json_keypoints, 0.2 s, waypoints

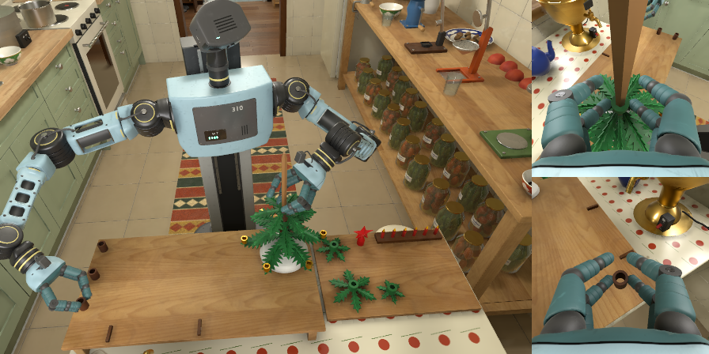R 532 -451 149, 54 62 -57, 75 -66 0, 15, tips 19 -16 131, 19 16 131, -19 17 132, -19 -17 131. L 478 72 279, 25 -79 -55, -95 -31 0, 46, tips 19 32 132, 19 -30 132, -19 -21 130, -19 21 130. Base. Camera 1089 -117 948, -72 18 -67, 26 97 -2
{"right": {"points": [467.1, -524.5, 217.9, 518.6, -438.8, 149.3, 545.2, -462.2, 149.2], "thumb": [18.6, -15.7, 131.1], "index": [18.6, 15.8, 130.8], "middle": [-18.6, 17.3, 131.5], "ring": [-18.6, -17.1, 131.5]}, "left": {"points": [447.7, 166.9, 345.4, 447.0, 61.7, 279.0, 509.5, 81.9, 278.8], "thumb": [18.6, 31.8, 131.8], "index": [18.6, -30.1, 131.8], "middle": [-18.6, -20.5, 129.5], "ring": [-18.6, 20.7, 129.5]}, "base": [0.0, 0.0, 0.000]}

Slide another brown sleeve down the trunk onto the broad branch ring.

{"right": {"points": [460.9, -474.3, 252.4, 512.5, -388.4, 184.0, 538.9, -411.6, 183.9], "index": [18.6, 16.5, 131.2], "middle": [-18.6, 13.4, 130.1], "ring": [-18.6, -12.7, 129.7]}, "left": {"points": [446.8, 170.1, 350.0, 433.7, 60.9, 283.6, 521.2, 89.2, 283.4], "thumb": [18.6, 43.9, 131.5], "index": [18.6, -44.4, 131.3], "middle": [-18.6, -41.6, 130.2], "ring": [-18.6, 41.8, 130.2]}, "base": [-0.2, -0.1, 0.000]}
